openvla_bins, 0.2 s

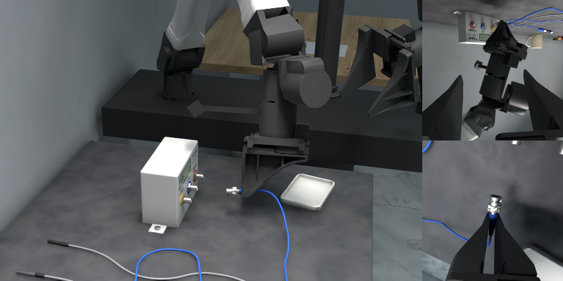R 55 79 1015, -5 99 12, 13 -11 99, 8. L 251 -65 1073, -86 47 -19, 43 49 -76, 75. Camera 564, 1 -90 -44

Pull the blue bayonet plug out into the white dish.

132 128 127 127 128 124 0 128 128 128 128 128 128 255
